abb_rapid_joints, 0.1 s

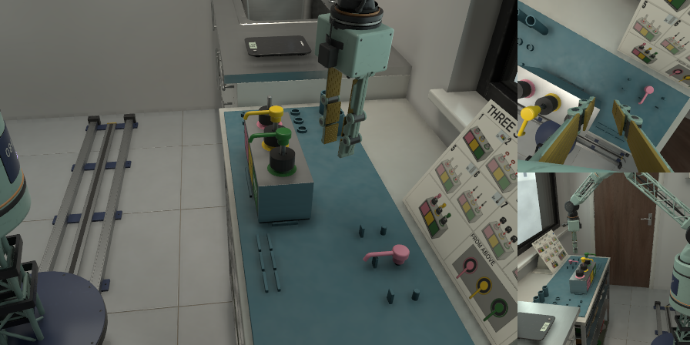R joints 25 48 86 1 47 -35, 824 -366 220, -1 2 -100, 17 -99 -2, 46. Torso joints 224. Base. Camera 413 -1088 716, 26 77 -58, 95 -31 0
MoveAbsJ [25.0,47.9,86.4,0.9,46.8,-35.2], vmax, fine, tool0;
g_MoveTo 46.3;
Set_torso [224.0];
Set_base [0.0,0.0,0.0];

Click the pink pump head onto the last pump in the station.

MoveAbsJ [26.9,51.5,81.2,-0.2,47.2,-34.3], vmax, fine, tool0;
Set_base [0.1,0.2,0.0];
